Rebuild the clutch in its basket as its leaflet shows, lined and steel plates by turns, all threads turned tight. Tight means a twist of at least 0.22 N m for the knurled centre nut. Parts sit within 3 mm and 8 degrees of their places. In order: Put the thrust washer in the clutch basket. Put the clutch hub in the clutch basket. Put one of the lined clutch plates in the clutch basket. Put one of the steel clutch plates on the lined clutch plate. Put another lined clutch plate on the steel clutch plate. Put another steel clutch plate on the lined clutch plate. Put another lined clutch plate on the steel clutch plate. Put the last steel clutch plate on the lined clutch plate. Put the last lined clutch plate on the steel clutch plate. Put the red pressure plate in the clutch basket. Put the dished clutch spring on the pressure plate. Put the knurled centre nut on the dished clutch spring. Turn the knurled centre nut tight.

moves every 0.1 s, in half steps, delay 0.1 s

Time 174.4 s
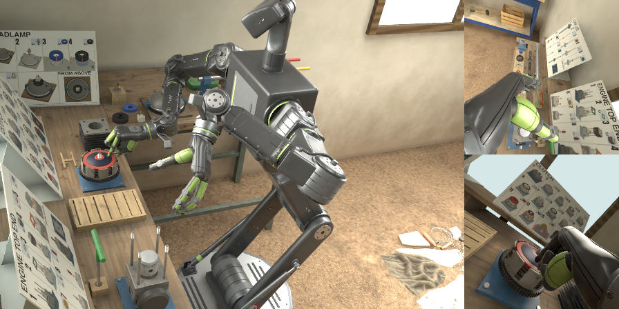C535 R429770619441577474430436468000t521544580i518547624m506544575r490540566l478539560e475731716 L487688482427561470444471577096t515512623i521394624m504394625r487393622l472396602e572675489

R501500508
hold
Ri499500500
hold
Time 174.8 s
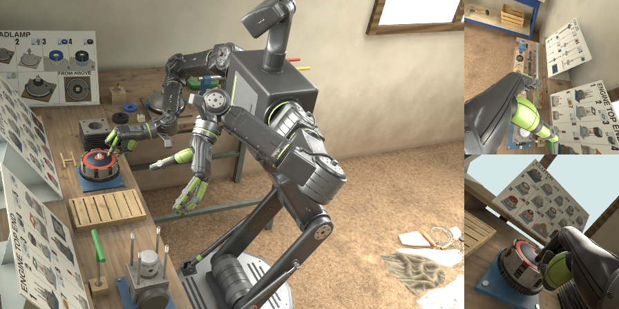C535 R429770620441577474430436468000t521544580i517548625m506544575r490540566l478539560e475730717 L487688482427561470444471577096t515512623i521394624m504394625r487393622l472396602e572675489

hold
R501472502
R495448504501500497500
R479438517504500490500
R462446535510498481500
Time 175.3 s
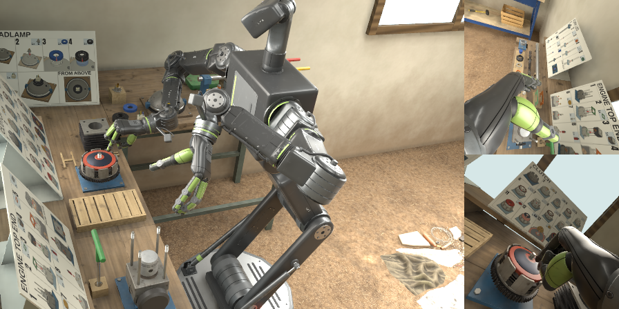C535 R428763621443578474429437468000t521544580i517548625m506544575r490540566l478539560e474728718 L487688482427561470444471577096t515512623i521394624m504394625r487393622l472396602e572675489

R450454546511498474500
R443466551514498471500
R440476555513498469500
R442484554513498469500
